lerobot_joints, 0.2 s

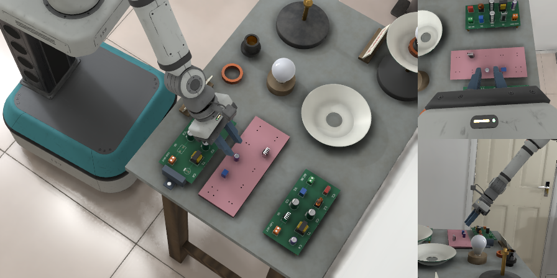R joints 22 30 116 86 11 78, 627 -178 885, 57 -2 -82, -4 -100 0, 27. Torso joints 455. Camera 883 -785 2357, -19 37 -91, 87 50 2
{"j1.pos": 21.6, "j2.pos": 30.1, "j3.pos": 115.7, "j4.pos": 86.0, "j5.pos": 11.0, "j6.pos": 78.4, "grip.pos": 25, "t1.pos": 455.5}

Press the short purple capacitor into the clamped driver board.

{"j1.pos": 20.3, "j2.pos": 33.1, "j3.pos": 113.5, "j4.pos": 90.1, "j5.pos": 9.0, "j6.pos": 76.9, "grip.pos": 25, "t1.pos": 455.5}
